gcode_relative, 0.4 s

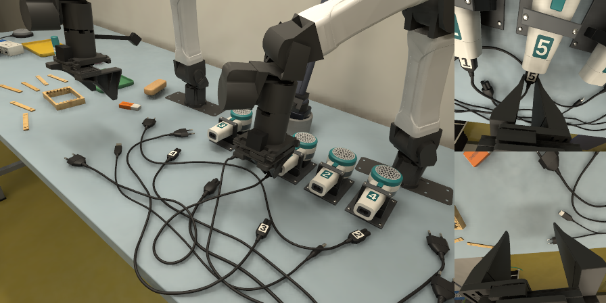R 331 -362 959, 8 0 -100, 1 100 0, 75. L 283 73 899, 9 -1 -100, 8 100 0, 19. Camera 755 257 1269, -71 -44 -55, -56 83 6

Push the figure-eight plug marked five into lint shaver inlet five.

T2 G91 G1 X-1.9 Y0.3 Z-0.2 A0.1 B0.4 C0.0 S29.7
